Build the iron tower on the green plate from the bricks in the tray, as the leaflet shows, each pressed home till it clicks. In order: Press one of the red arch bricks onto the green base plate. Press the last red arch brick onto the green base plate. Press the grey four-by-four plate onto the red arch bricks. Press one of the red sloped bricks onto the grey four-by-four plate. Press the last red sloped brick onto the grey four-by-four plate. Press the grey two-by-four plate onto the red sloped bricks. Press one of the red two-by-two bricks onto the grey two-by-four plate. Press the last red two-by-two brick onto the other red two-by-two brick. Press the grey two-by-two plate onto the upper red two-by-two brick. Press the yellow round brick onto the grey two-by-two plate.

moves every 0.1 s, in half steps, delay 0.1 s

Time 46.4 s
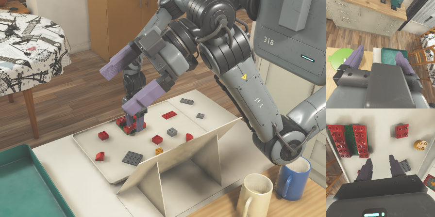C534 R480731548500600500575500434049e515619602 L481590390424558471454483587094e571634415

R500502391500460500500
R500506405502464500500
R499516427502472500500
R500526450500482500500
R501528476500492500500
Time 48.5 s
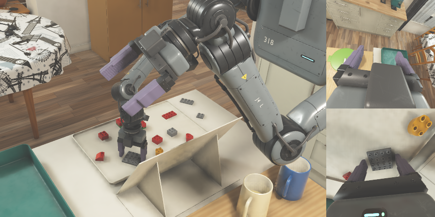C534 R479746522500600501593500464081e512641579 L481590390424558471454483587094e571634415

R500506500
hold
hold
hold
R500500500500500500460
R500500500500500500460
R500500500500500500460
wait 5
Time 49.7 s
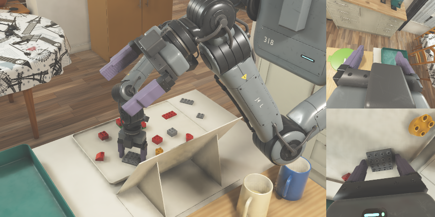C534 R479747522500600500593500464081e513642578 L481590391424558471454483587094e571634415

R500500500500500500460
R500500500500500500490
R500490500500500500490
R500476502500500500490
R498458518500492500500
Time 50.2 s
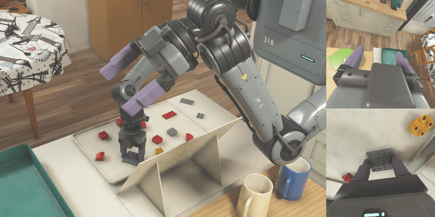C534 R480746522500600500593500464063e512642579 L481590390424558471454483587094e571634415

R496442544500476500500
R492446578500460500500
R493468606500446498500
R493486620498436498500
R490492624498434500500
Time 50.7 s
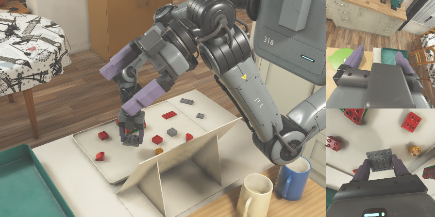C534 R478734538500600501600500492063e512628592 L481590391424558471454483587094e571634415

R489494618500436500500
R490498610500442500500
R492506592500452500500
R495516572500462500500
R498524544500474502500
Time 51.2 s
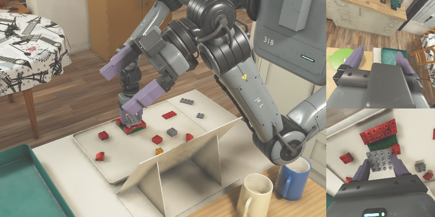C534 R476733568500600500588500547063e513610604 L481590391424558471454483587094e571634415

R499526520
R501520504
R500508500500500500500
R498500500
hold
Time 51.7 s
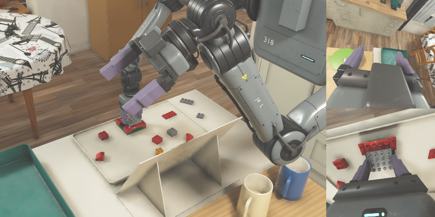C534 R476738574500600500582500557063e514612604 L481590390424558471454483587094e571634415

hold
hold
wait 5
R498502502
R498502504500498500500
R497500506
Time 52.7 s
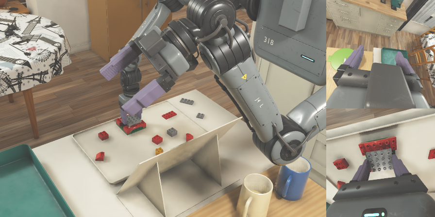C534 R475739575500600500582500557063e514612604 L481590390424558471454483587094e571634415

R495500505
hold
R500502500
hold
hold
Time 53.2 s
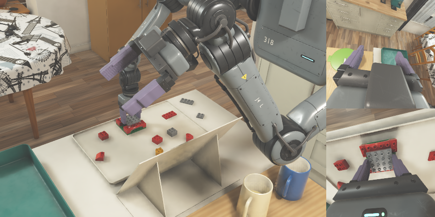C534 R475739575500600500582500558063e514612604 L481590390424558471454483587094e571634415

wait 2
R500502500
R500504500500500502500
R500504500
R500506502
R500508502
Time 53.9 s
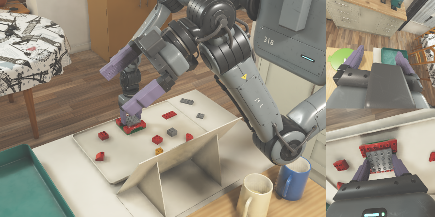C534 R475739575499600500582501558063e514612604 L481590390424558471454483587094e571634415

R500510500
R500516500
R500524500500500498500
R502532500
R502528500
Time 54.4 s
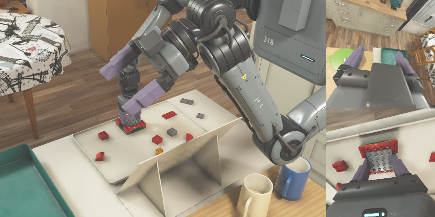C534 R474740575501600500582500558063e514614603 L481590391424558471454483587094e571634415

hold
hold
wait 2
R502510500
R502498500
R502494500
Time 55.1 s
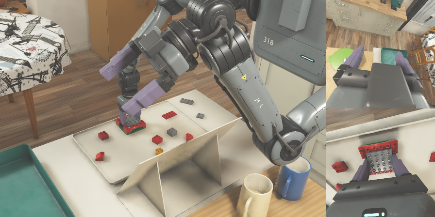C534 R475741575501600500582500558063e514614603 L481590390424558471454483587094e571634415

hold
hold
hold
hold
R500504500
R500506500
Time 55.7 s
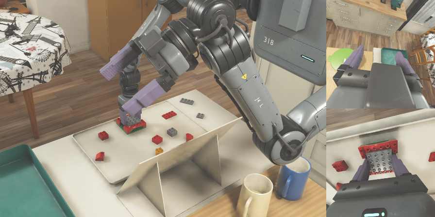C534 R475740576500600500582500558063e514614603 L481590391424558471454483587094e571634415

hold
hold
R498502498500500500517
hold
hold
hold
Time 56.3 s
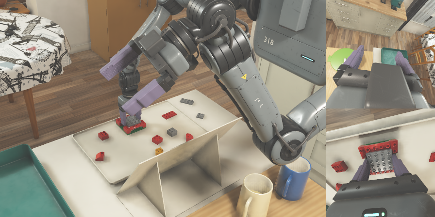C534 R475741575501600500582500558065e514614603 L481590391424558471454483587094e571634415

hold
hold
R500492502
R500478502
R495458491500494500500
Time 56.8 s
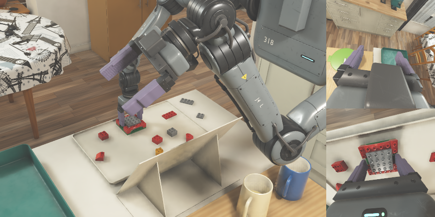C534 R475740575500600500582500558080e514614603 L481590390424558471454483587094e571634415

R486440470500486500500
R471446444500474500500
R456470416500458500500
R448490397500450500500
R445500392500450500500
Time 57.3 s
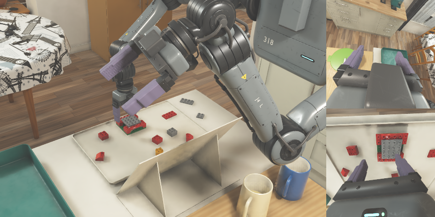C534 R467728561500600500565500576080e510615599 L481590391424558471454483587094e571634415

R445506394502448500500
R447508395502448500500
R448508399500452500500
R453512409500456500500
R463518427500464502500
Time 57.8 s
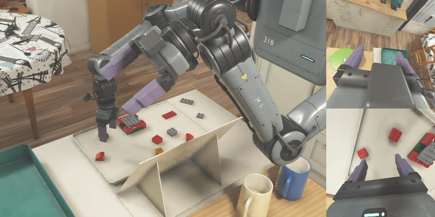C534 R452730532501600500522500598080e500629574 L481590390424558471454483587094e571634415

R473526446500474502500
R484530470500484500500
R492528485
R498518498
R500508502
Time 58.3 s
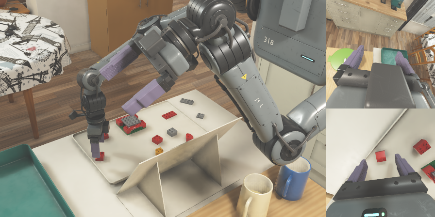C534 R447737522501600500505500600080e497633562 L481590390424558471454483587094e571634415

hold
hold
hold
R502508500500496500468
R502516500500494500500
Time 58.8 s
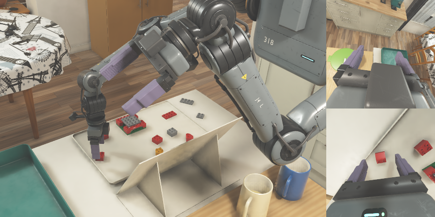C534 R447738522500600500504500600080e498633562 L481590391424558471454483587094e571634415

R502524500
R500526502
R500522500
R500514498
R500506500
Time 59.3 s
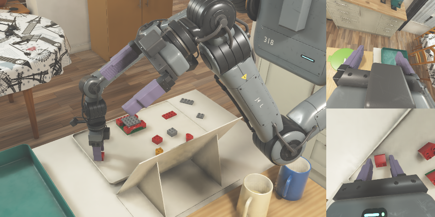C534 R447744522500600500502500600048e498635559 L481590390424558471454483587094e571634415

hold
hold
R500500500500500500460
R500500500500500500460
R500500500500500500460
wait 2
R500500500500500500462
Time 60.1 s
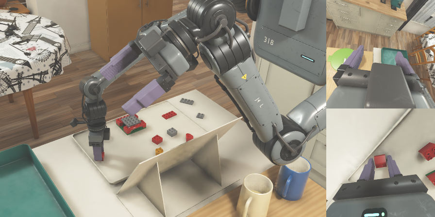C534 R447744522500600500502500600031e498635559 L481590391424558471454483587094e571634415

hold
hold
R500492500
R502474502
R508456519500494500500
R520442547500482500500
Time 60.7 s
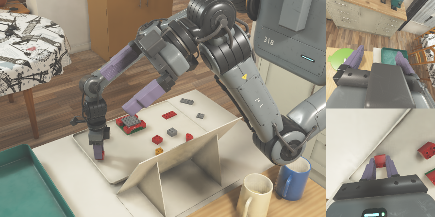C534 R447741522500600500502500600031e498634561 L481590390424558471454483587094e571634415

R536448579500472500500
R548466601500464500500
R554482612500460498500
R556488616500458498500
R552490611498460500500
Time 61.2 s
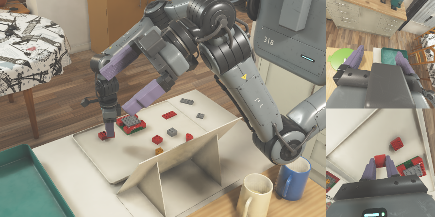C534 R457730544500600501475499597031e503622587 L481590391424558471454483587094e571634415

R549494605498462500500
R541502590500468498500
R532514568500476500500
R521522543500484500500
R511524522500492500500
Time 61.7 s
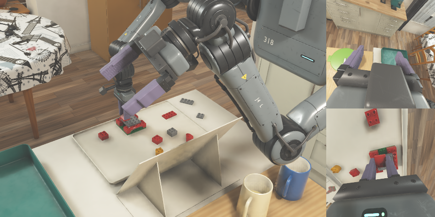C534 R470730570500600500445500584031e510607603 L481590391424558471454483587094e571634415

R503520506
hold
hold
hold
hold
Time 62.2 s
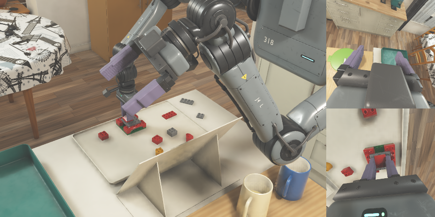C534 R471734573500600500442500582031e511608603 L481590390424558471454483587094e571634415

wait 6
R498502498
hold
hold
hold
hold
hold
R500502500
R500502500498500500500
R500504500
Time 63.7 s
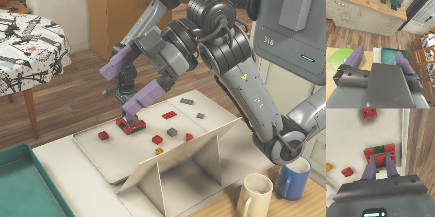C534 R471734573500600499442501582031e511609602 L481590390424558471454483587094e571634415

R500504500
R500506500
R500506500
R500510500
R500514500
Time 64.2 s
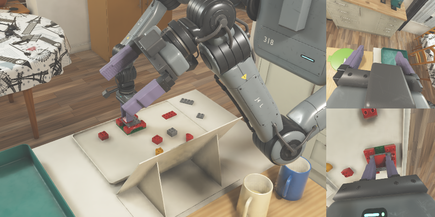C534 R471735573500600499442501582031e511609602 L481590391424558471454483587094e571634415

R500518500502500500500
R500520502
R500522502
hold
hold
hold
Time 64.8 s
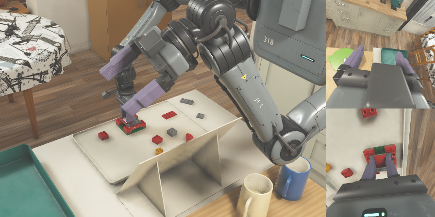C534 R471736573501600500442501582031e511611601 L481590391424558471454483587094e571634415

hold
R500508502
R500498502
R500494502
R500496500
R500498500
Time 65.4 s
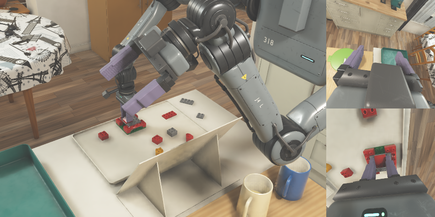C534 R471735573500600500442500582031e511610602 L481590391424558471454483587094e571634415

hold
hold
R500502500
R500506500
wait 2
R500502500502500500518
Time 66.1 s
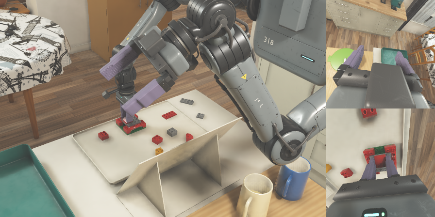C534 R471736573500600500442501582031e511610602 L481590391424558471454483587094e571634415

hold
R500502500500500502500
hold
hold
hold
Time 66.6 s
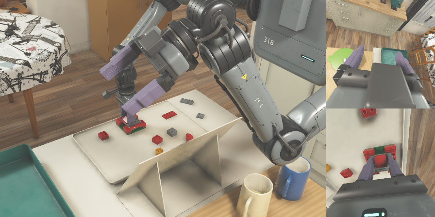C534 R471736573500600500442500582049e511610602 L481590391424558471454483587094e571634415

R500496500
R500482500
R506464499
R531450492500508500500
R565446482500518498500
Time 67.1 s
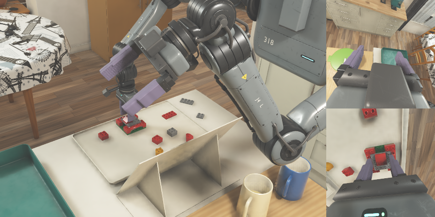C534 R471732573500600500442500582049e511607603 L481590390424558471454483587094e571634415

R596468474500526498500
R617492468500530500500
R627508466500532500500
R625514465498534500500
R623516465498534500500
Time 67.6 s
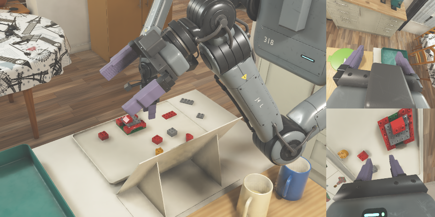C534 R498725565500600501464499593049e514595608 L481590391424558471454483587094e571634415

R623516465500532498500
R615518466500530498500
R604522471500528500500
R583528478500524500500
R561532483500516500500
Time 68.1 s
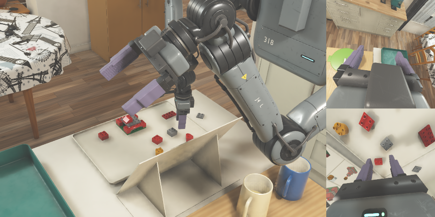C534 R530730556500600500493500600049e516604608 L481590390424558471454483587094e571634415

R531530492500508500500
R510526497e499522492
R500514500
hold
hold
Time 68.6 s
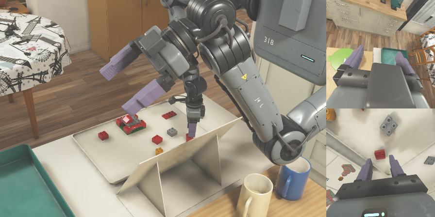C534 R538737554500600500501500600049e517612606 L481590390424558471454483587094e571634415

R500500500
R500502500
R500512500
R500524500
R500530500
R498532502
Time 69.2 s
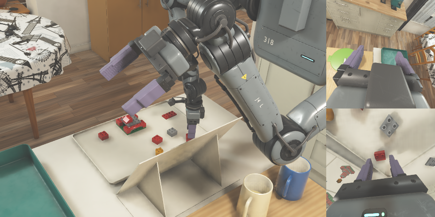C534 R538740554500600500501500600049e518614606 L481590391424558471454483587094e571634415

R498526502
R500516500
R500506500
hold
hold
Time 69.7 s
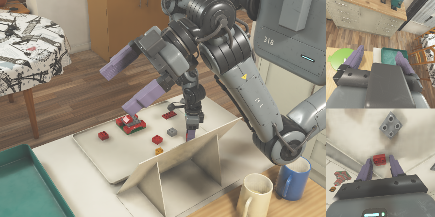C534 R538745554500600500501500600049e519618605 L481590390424558471454483587094e571634415

R500500500500500500460
R500500500500500500460
R500500500500500500460
hold
R500500500500500500466
hold
R500492500
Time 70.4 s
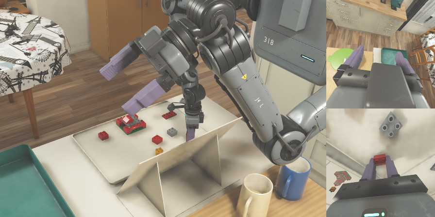C534 R538745554500600500501500600031e519618605 L481590391424558471454483587094e571634415

R498476500
R481456508500496500500
R455442519500486500500
R428444531500478500500
R404460540500470500500
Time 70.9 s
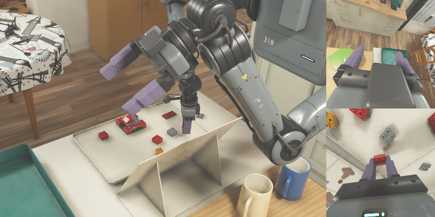C534 R529734558500600500491500600031e516605607 L481590391424558471454483587094e571634415

R391474547500466500500
R387480548500466500500
R385484548500466500500
R385486546500464500500
R390490545500466500500
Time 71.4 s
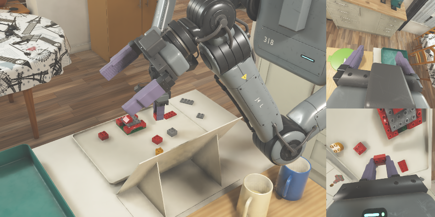C534 R498728571500600500459500591031e514595608 L481590391424558471454483587094e571634415

R398496544500470500500
R421512534500476500500
R449530520502484502500
R477538509502492502500
R492532503
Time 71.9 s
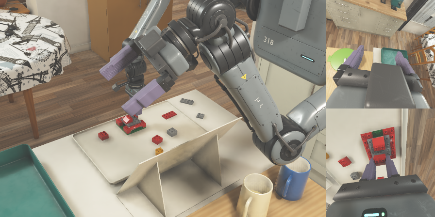C534 R480732579500600500443500582031e513600607 L481590391424558471454483587094e571634415

R498520502500500500500
hold
hold
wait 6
R496502498
R493502493
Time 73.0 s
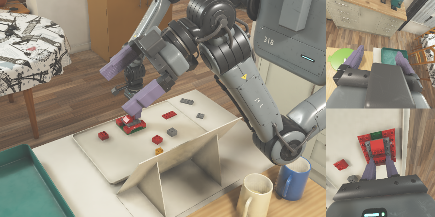C534 R479735579500600500442500582031e513604605 L481590391424558471454483587094e571634415

R493502493
hold
R500502502
hold
hold
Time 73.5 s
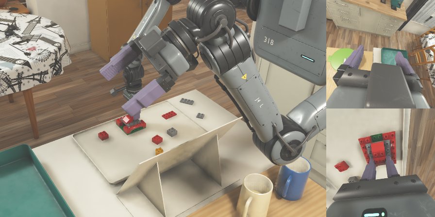C534 R478736578500600500442500582031e512605605 L481590391424558471454483587094e571634415

hold
R500500500498498500500
R500502500
hold
R500504500
R500506500
